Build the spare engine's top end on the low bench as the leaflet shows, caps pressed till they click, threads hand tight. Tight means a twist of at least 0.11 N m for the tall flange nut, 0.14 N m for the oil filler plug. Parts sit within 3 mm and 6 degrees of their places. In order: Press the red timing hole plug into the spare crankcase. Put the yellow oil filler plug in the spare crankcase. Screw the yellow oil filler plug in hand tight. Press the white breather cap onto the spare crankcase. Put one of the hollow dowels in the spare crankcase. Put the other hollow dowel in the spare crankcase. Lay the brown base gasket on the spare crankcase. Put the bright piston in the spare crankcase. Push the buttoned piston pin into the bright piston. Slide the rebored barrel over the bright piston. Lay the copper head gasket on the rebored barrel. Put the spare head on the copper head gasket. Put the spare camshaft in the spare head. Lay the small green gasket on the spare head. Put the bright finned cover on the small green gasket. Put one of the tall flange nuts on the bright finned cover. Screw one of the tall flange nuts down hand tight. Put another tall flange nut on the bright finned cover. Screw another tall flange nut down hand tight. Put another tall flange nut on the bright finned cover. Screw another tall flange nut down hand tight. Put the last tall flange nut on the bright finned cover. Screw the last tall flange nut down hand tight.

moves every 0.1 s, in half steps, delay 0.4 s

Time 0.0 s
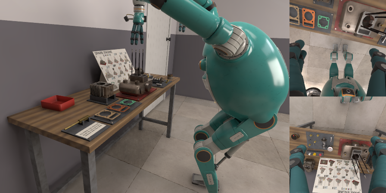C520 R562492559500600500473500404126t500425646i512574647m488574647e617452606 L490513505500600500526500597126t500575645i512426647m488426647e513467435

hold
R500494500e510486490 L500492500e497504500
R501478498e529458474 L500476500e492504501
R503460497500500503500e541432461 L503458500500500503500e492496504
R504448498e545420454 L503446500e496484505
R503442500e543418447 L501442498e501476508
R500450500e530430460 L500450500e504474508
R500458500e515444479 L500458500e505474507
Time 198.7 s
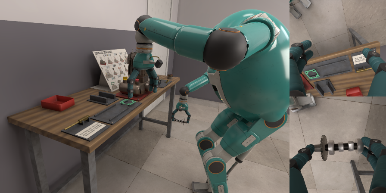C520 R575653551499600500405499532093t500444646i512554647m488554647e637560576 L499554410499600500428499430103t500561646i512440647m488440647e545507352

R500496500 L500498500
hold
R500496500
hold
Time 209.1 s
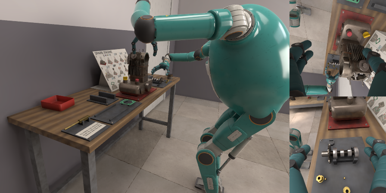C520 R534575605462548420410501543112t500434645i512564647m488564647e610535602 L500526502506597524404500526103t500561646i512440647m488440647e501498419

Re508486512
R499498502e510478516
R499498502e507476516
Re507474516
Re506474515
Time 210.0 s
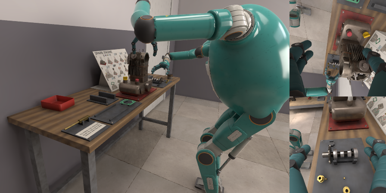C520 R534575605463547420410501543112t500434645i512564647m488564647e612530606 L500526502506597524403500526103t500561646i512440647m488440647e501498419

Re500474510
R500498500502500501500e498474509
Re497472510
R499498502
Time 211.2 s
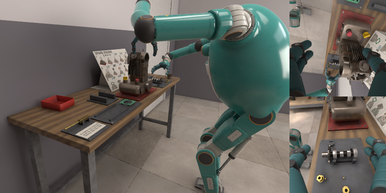C520 R534575605462548421410500543112t500435645i512564647m488564647e612518611 L500526502506597524403500526103t500561646i512440647m488440647e501498419

R535478482543520517500t500505500i500489500m500488500
R539478480541524523500t500506500i500489500m500488500
R540486476534528528500t500508500i500488500m500488500
R536496475520532532500t500509500i500488500m500488500
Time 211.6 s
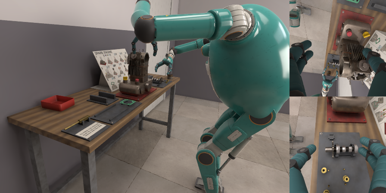C520 R540572603454569444413479545083t500448645i512549647m488548647e635505617 L500527502507597524404500526103t500561646i512440647m488440647e501498419

R527504476507534536500t500509500i500488500m500488500
R521514481498534534500t500510500i500488500m500488500
R514520486492532532500t500512500i500488500m500489500
R507522485487536536500t500512500i500494500m500495500
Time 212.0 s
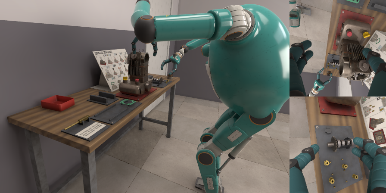C520 R547569599435570470427455552065t500454645i512537647m488535647e648491617 L500526502506597524404500526103t500561646i512440647m488440647e501498419

R504530485472550547500t500512500i500495500m500496500e543624478
R503534484458562559500t500505500i500498500m500499500e553672453
R502540488451566564500t500507498i500491498m500492498e545694426
R496542486449564567500t500504500i500499500m500499500e521694401
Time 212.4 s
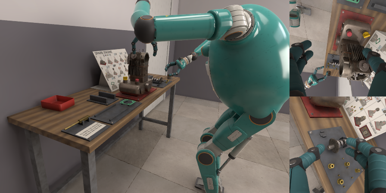C520 R551571596415551488455442568039t500467645i512523647m488522647e654490616 L500526502506597524403500526103t500561646i512440647m488440647e501498419

R491554485450558568500t500506499i500495499m500495499e489682383
R487556484454550566500t500500501i500503501m500503501
R489540486469530545500t500501500i500502500
R495518491t500500501
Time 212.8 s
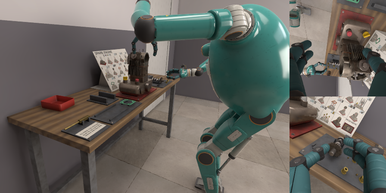C520 R550578593403513520514462591024t500476645i512518646m488518646e664522607 L500526502506597524404500526103t500561646i512440647m488440647e501498419

R498502499497502503500
hold
R499500502
R488510506501502498500
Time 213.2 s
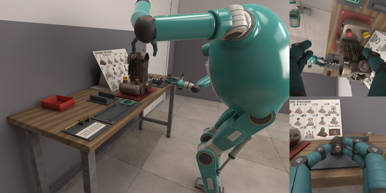C520 R548586591413486547548499588023t500479645i512519647m488519647e659553585 L500526502506597524403500526103t500561646i512440647m488440647e501498419

R477520510
R476516511500502500500
R480508509
R482502509
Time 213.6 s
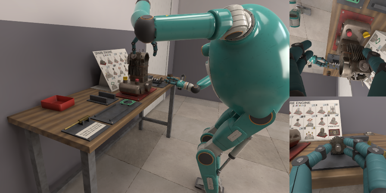C520 R547587592413486548549500587023t500479646i512519646m488519647e657554583 L500526502506597524403500526103t500561646i512440647m488440647e501498419

R482502509
R488500506
hold
R500500500
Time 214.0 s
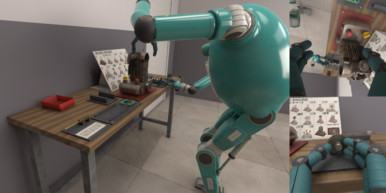C520 R543589593414486549549500587023t500479646i512519646m488519647e654556583 L500526502506597524403500526103t500561646i512440647m488440647e501498419

hold
hold
hold
Rt500505500i500496500m500495500
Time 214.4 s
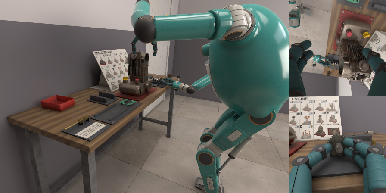C520 R541589594414486549549500587023t500479646i512519646m488519647e652557583 L500526502506597524404500526103t500561646i512440647m488440647e501498419

hold
Rt500505500i500496500m500494500
Rt500505500i500495500m500494500
Rt500505500m500494500
Rt500505500i500495500m500499500
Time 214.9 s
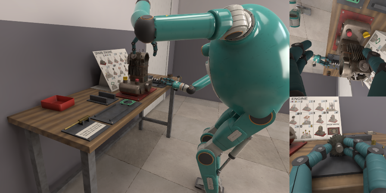C520 R541589594414486549549500587022t500480646i512519646m488519647e652557583 L500526502506597524403500526103t500561646i512440647m488440647e501498419

Rt500500499i500495500
Rt500500499i500495500
Ri500495500
Rt500506498i500498499m500494498
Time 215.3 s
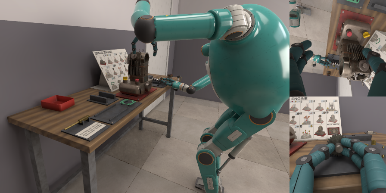C520 R541589594414486549549500587010t500486646i512513646m488513647e652557583 L500526502506597524403500526103t500561646i512440647m488440647e501498419

Rt500518492i500490495m500485494
Rt500528485i500482490m500477489
Rt500527484i500482490m500475488
Rt500520489i500491496m500478490
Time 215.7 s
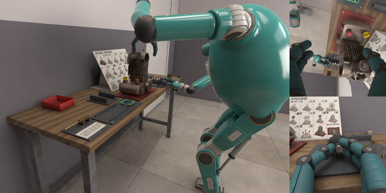C520 R541589595414486549549500587008t500486645i512509647m488514647e652557583 L500526502506597524403500526103t500561646i512440647m488440647e501498419

Rt500518490i500498499
Ri500500501m500477489
Ri500499500
R502498501t500523487i500496498m500474487
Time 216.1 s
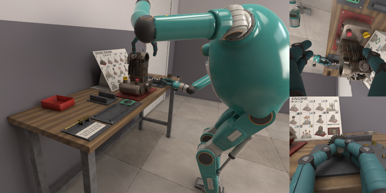C520 R541589594414486549549499587000t500492644i512500642m488514647e652557583 L500526502506597524403500526103t500561646i512440647m488440647e501498419

R502494501t500525485i500493496m500471485
R500490500t500526484i500492496m500470484
R500486500i500493496
R500486503
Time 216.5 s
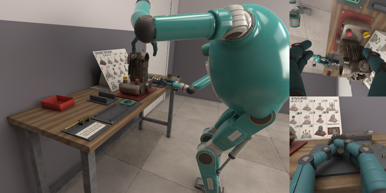C520 R541589594414486549549500587000t500491644i512500643m488514647e652557583 L500526502506597524403500526103t500561646i512440647m488440647e501498419

R500486500t500523486i500495498m500472485
R498488499t500526484i500493497m500470484
R498492499m500469483
hold
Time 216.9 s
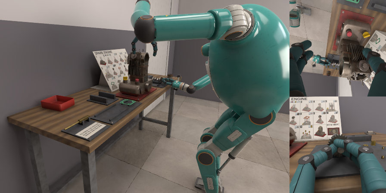C520 R541588594414487549550500587000t500492644i512500643m488514647e653556583 L500526502506597524404500526103t500561646i512440647m488440647e501498419

Rt500525484
R500498500502500501500
R500492500
R500482500
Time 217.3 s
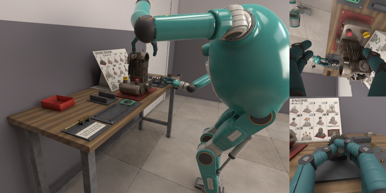C520 R541586594414487549549500587000t500492644i512501643m488514647e653556584 L500526502506597524403500526103t500561646i512440647m488440647e501498419

R500468497
R499456494e510488513
R500446484e511488512
R499440466502502501500e511498499
R497440446i500494497m500468482e507510485
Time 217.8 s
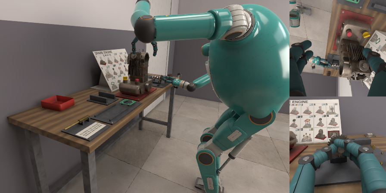C520 R541582594414486549549499587000t500492644i512501643m488514647e655555584 L500526502506597524403500526103t500561646i512440647m488440647e501498419

R496446432500504503500e500520474
R496450425
R496452422502504501500
R496452422
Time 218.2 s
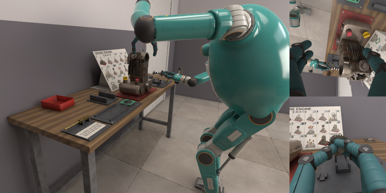C520 R541570588414486550550499586000t500492644i512501643m488514647e657554584 L500527502506597524404500526103t500561646i512440647m488440647e501498419

R496454422502502501500
R496454422500504503500
R496452422e473530447
R496452422502502501500e467528448
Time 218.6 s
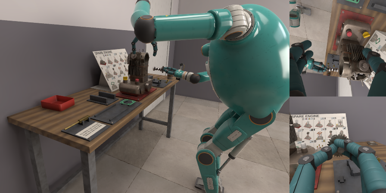C520 R540560571416486552553499585000t500492644i512501643m488514647e655560576 L500526502506597524403500526103t500561646i512440647m488440647e501498419

R493454423502502501500i500495498m500468481e465526441
R489456422e460526435
R483458419502502501500e453522431
R476466421e450518431
